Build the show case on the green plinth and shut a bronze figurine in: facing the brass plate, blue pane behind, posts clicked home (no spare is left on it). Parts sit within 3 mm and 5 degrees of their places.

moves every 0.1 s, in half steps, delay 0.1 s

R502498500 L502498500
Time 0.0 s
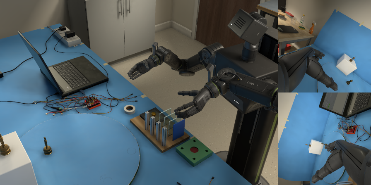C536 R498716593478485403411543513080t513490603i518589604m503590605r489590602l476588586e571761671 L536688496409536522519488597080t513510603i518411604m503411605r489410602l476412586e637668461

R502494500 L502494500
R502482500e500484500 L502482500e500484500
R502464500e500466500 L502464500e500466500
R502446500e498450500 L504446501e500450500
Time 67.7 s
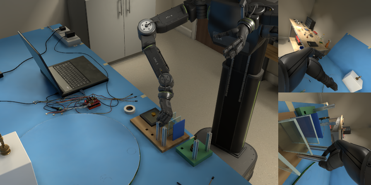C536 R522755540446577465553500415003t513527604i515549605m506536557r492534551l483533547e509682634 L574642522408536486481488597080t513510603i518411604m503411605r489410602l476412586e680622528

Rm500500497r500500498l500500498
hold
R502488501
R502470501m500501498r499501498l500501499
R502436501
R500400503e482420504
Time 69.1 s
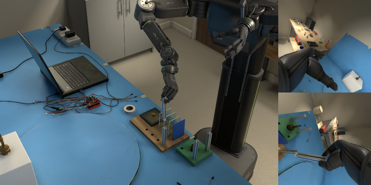C536 R528717535454581464554494416003t514527604i515549605m506537553r492536547l482535543e507655634 L574641522408536486481488597080t513510603i518411604m503411605r489410602l476412586e680622528

R561572453492496470500
R545586469494498478500
R527590483496498485500
R515590493
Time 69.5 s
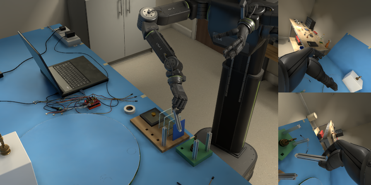C536 R539727526470587461552481417003t514527604i515549605m506537553r492536547l482535543e510666626 L574642521408536486481488597080t513510603i518411604m503411605r489410602l476412586e680622528

R506590499
R503590502
R502574504
R502546504
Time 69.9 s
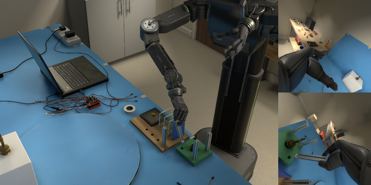C536 R541742525474588461552479417003t514527604i515549605m506537553r492536547l482535543e513678624 L574642522408536486481488597080t513510603i518411604m503411605r489410602l476412586e680622528

R500518503
hold
hold
R500498503
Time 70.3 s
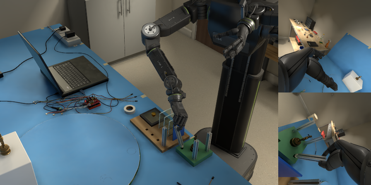C536 R541748525474588461552479418003t514527604i515549605m506537553r492536547l482535543e514683624 L574642522408536486481488597080t513510603i518411604m503411605r489410602l476412586e680622528

hold
hold
hold
hold
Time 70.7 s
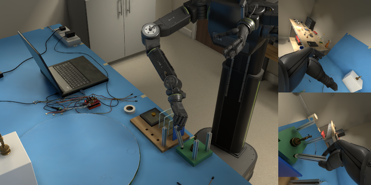C536 R541748525474588461552479418003t514527604i515549605m506537553r492536547l482535543e514683624 L574642522408536486481488597080t513510603i518411604m503411605r489410602l476412586e680622528

R499504502498498496500
R499510502498496493500
R499512502498496493500
R499512502
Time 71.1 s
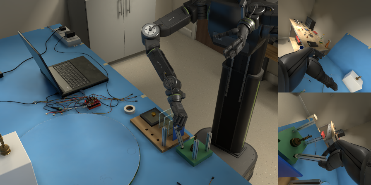C536 R541749525475588460553477418003t514527604i515549605m506537553r492536547l482535543e514684624 L574642522408536486481488597080t513510603i518411604m503411605r489410602l476412586e680622528

R496508502
R493504502
R490500503
R490500503
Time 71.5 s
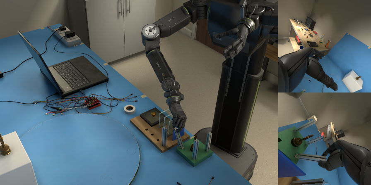C536 R541751525478588459553476419003t514527604i515549605m506537553r492536547l482535543e514685625 L574642522408536486481488597080t513510603i518411604m503411605r489410602l476412586e680622528

R506500502502500511500
R523498499503500522500
R537498497505500531500
R542496496506500536500
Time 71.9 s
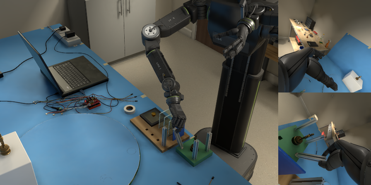C536 R541751525471587460555481419003t514527604i515549605m506537553r492536547l482535543e515685623 L573642522408536486481488597080t513510603i518411604m503411605r489410602l476412586e680622528

R542496496506500536500e524496461
R541496495504500535500
R530500497504500525500t503515495r500501500
R520502500
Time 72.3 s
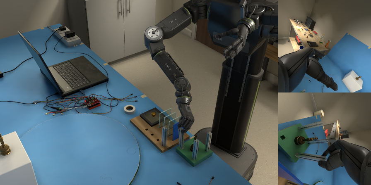C536 R547750524456581462557493418003t514527604i515549605m506537553r492536547l482535543e518685618 L574641522408536486481488597080t513510603i518411604m503411605r489410602l476412586e680622528

R512502501
hold
hold
hold
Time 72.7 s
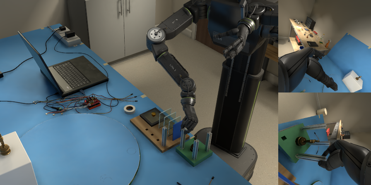C536 R549751524451579463558498418003t515527604i515549605m506537553r492536547l482535543e520685616 L574642522408536486481488597080t513510603i518411604m503411605r489410602l476412586e680622528

R500502503500498500500
R500508503500496500500
R500512503
R500512503499496502500
R500506503499496502500
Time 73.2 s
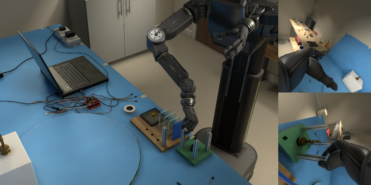C536 R549752524452579462559498419003t515527604i515549605m506537553r492536547l482535543e520686616 L574642522408536486481488597080t513510603i518411604m503411605r489410602l476412586e680622528

R500500503t502511497i500490497
Rt501504499i500497499
Rt500499500i501500500
Rt500499500i501501500
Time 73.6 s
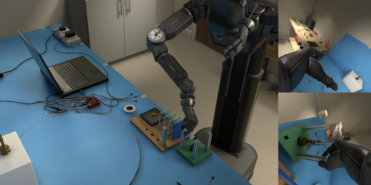C536 R549753524452579461560498420005t514526604i514550606m506537553r492536547l482535543e520686616 L574642522408536486481488597080t513510603i518411604m503411605r489410602l476412586e680622528

Rt500498500i500502500
Rt501498500i500502500
Rt501494500i500507500m500500502r500499501l500499501
Rt499494500i499507500m500499505r500500503l500500502
Rt498496500m500500505r500498505l500499503
Ri498503500m500500505r500499503l501498503
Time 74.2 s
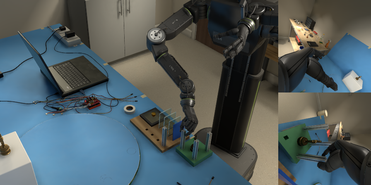C536 R549753524452579461560498420013t514521604i515556606m506537555r492536548l482535544e520686616 L574642522408536486481488597080t513510603i518411604m503411605r489410602l476412586e680622528

Rt499500500m500500505r500498503l501498504
Rr500499503
Rr500499503l500500503
hold
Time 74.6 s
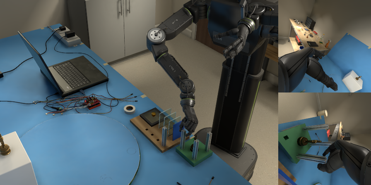C536 R549753524452579461560498420016t513519604i513559606m506537561r492534553l482533548e520686616 L574642522408536486481488597080t513510603i518411604m503411605r489410602l476412586e680622528

Rm500500501r500500502
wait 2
R500484503
R495470504
R475460511502504501500
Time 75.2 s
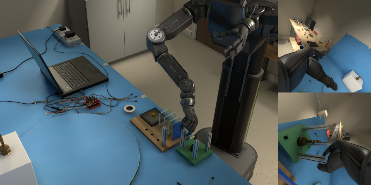C536 R549752524452579461560498420016t513519604i513559606m506536562r492533556l482533550e520686616 L574642522408536486481488597080t513510603i518411604m503411605r489410602l476412586e680622528

R451460519500506503500
R424470529499510504500
R411480534499510504500e466472542
R412496532501510506500
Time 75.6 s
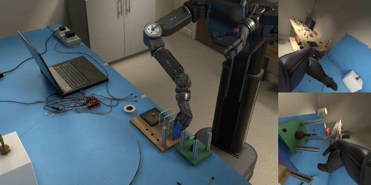C536 R541746527449578463557499418016t513519604i513559606m506536562r492533556l482533550e516681620 L574642522408536486481488597080t513510603i518411604m503411605r489410602l476412586e680622528

R427510528501510506500
R454512519
R477508511
hold
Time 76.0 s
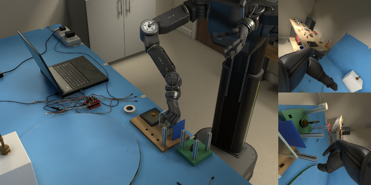C536 R529747531446577466553500415016t513519604i513559606m506536562r492533556l482533550e512679626 L574642522408536486481488597080t513510603i518411604m503411605r489410602l476412586e680622528

hold
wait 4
R502514501
R502530501
R502540501
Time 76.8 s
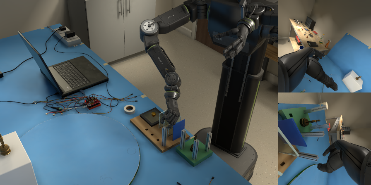C536 R529747531445577466553501415016t513519604i513559606m506536562r492533556l482533550e512680626 L574642522408536486481488597080t513510603i518411604m503411605r489410602l476412586e680622528

R502540501
R500528503
hold
R500504503
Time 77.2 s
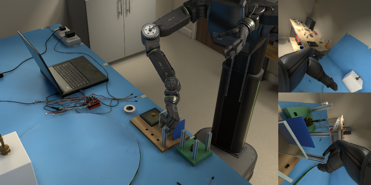C536 R529754531445577466553501415016t513519604i513559606m506536562r492533556l482533550e514685626 L574642522408536486481488597080t513510603i518411604m503411605r489410602l476412586e680622528

Rt500503500i500496500
Rt500505500i500494500
Ri500494500
Rt500504500i500493500
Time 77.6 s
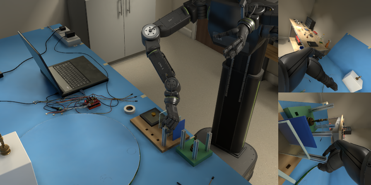C536 R529755531445577466553501415012t513521604i513556606m506536562r492533556l482533550e514685626 L574642522408536486481488597080t513510603i518411604m503411605r489410602l476412586e680622528

Rt500504500i501493500
Rt500504500i501493500
Rt500501500i501496499
Rt500506498i501493497m500500499r500500499
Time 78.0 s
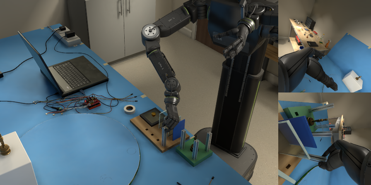C536 R529755531445577466553501415006t513525605i513550606m506537562r492533556l482533550e514685626 L574642522408536486481488597080t513510603i518411604m503411605r489410602l476412586e680622528

Rt501512496i502488495m500500497r500500498l500500498
Rt501516495i502485494r500500497l501500498
Rm500500497
Rm500500497r500500498l501500498
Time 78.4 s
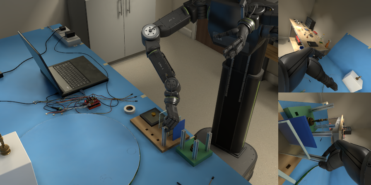C536 R529755531445577466553501415004t513526604i513548605m506537560r492533553l482533548e514685626 L574642522408536486481488597080t513510603i518411604m503411605r489410602l476412586e680622528

Rr500500498
Rm500500497r500500498l500500498
hold
Rt502515495m500500497r500500498l500500498
hold
R500488503
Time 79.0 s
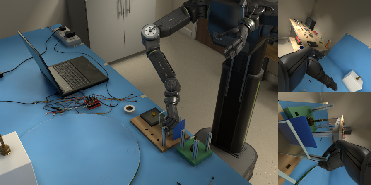C536 R529755531445577466553500415004t513526604i513548605m506537555r492533550l482533545e514685626 L574642522408536486481488597080t513510603i518411604m503411605r489410602l476412586e680622528

R500468503m500501498r500501498l500501499
R505436504498500496500
R509400504497500490500e478428506
R515374506496498485500
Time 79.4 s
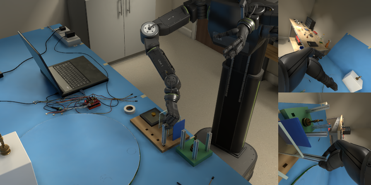C536 R529749531446577466553499415004t513526604i513548605m506538553r492534548l482534544e513683626 L574642522408536486481488597080t513510603i518411604m503411605r489410602l476412586e680622528

R517360507499498482500
R529358508498498479500i503485494r499501499l500501499
R542364511498498476500
R567396517496498475500
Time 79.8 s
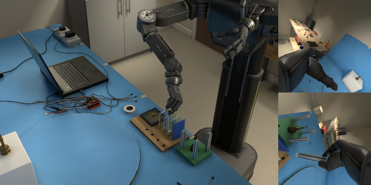C536 R533727532455582464553493416004t513526604i514548606m506538553r492535548l482534543e509668629 L574642522408536486481488597080t513510603i518411604m503411605r489410602l476412586e680622528

R592446523497498473500
R604502527498498476500e504528491
R601546524497498480500
R582572520496498485500
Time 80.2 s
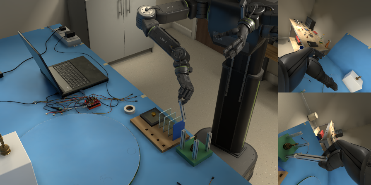C536 R547719535467587462553484416004t513527604i515548606m506538553r491535547l482535543e508663630 L574642522408536486481488597080t513510603i518411604m503411605r489410602l476412586e680622528

R557584514r500501499
R535590510499500494500
R517590507
R506590505500500497500
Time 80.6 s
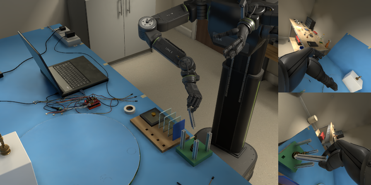C536 R557733537472588461552480417004t513527604i515548606m506538553r491536547l482535543e510677628 L574642522408536486481488597080t513510603i518411604m503411605r489410602l476412586e680622528

R502588504e519560504
R502572504e518546503
R502544504
hold
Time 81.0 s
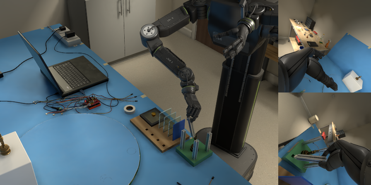C536 R557747537473588461552480417004t513527604i515548606m506538553r491536547l482535543e513687629 L574642522408536486481488597080t513510603i518411604m503411605r489410602l476412586e680622528

hold
hold
hold
Rt503514496
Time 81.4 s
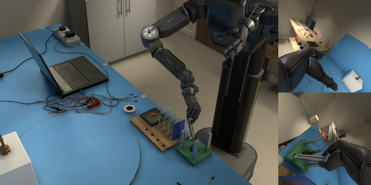C536 R557748537473588461552480417004t513527604i515548606m506538553r491536547l482535543e514689629 L574642522408536486481488597080t513510603i518411604m503411605r489410602l476412586e680622528

hold
hold
R500504500495496494500
R498510499489494487500
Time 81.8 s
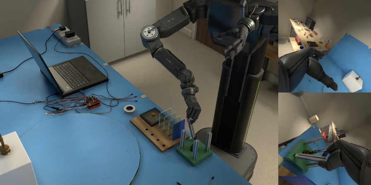C536 R557748537473588461552479417004t514526604i515548606m506538553r491536547l482535543e514689629 L574642522408536486481488597080t513510603i518411604m503411605r489410602l476412586e680622528

R497514500489494487500
R496512502
R495508504
R493504502
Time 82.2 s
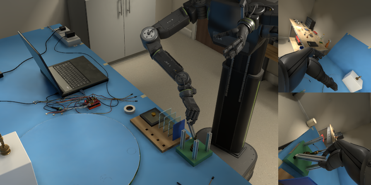C536 R557751537479588456553472420004t514526604i515548606m506538553r491536547l482535543e514692632 L574642522408536486481488597080t513510603i518411604m503411605r489410602l476412586e680622528

R490502503
hold
R506498502502500511500
R523498499503500522500
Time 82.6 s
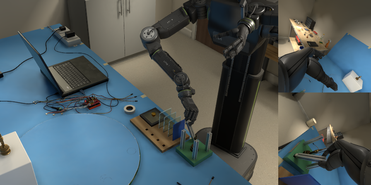C536 R556751537479587456553472420004t514526604i515548606m506538553r491536547l482535543e514692633 L574642522408536486481488597080t513510603i518411604m503411605r489410602l476412586e680622528

R535498496505500534500
R541498495506500536500
R542498496506500536500
R541500495507500535500
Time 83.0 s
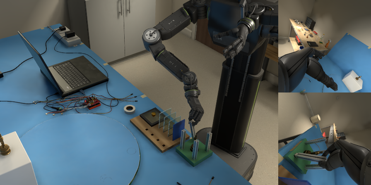C536 R560750536464583458557484419004t513526604i515548606m506538553r491536547l482535543e516692627 L574641522408536486481488597080t513510603i518411604m503411605r489410602l476412586e680622528

R531504498504500525500
R521506498
Rt504514495
R503506502
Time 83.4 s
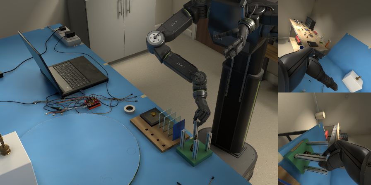C536 R565750535453579460558493419004t513527604i515548606m506538553r491536547l482535543e520692620 L574642522408536486481488597080t513510603i518411604m503411605r489410602l476412586e680622528

R500506503
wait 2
R499496502502500497500
R493488502500502493500e490486503
R479488505500502480500
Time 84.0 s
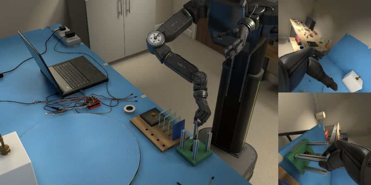C536 R565750536453579460558494419004t513527604i515548606m506538553r491536547l482535543e520692620 L574642522408536486481488597080t513510603i518411604m503411605r489410602l476412586e680622528

R467492508496504465500
R457496511495504456500
R456498513494504454500
R467498508495502466500
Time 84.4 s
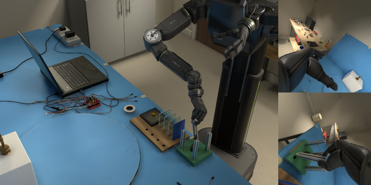C536 R562749536465585460555484418004t516526604i515548606m506538553r491536547l482535543e516691626 L574642521408536486481488597080t513510603i518411604m503411605r489410602l476412586e680622528

hold
R493500502
hold
hold
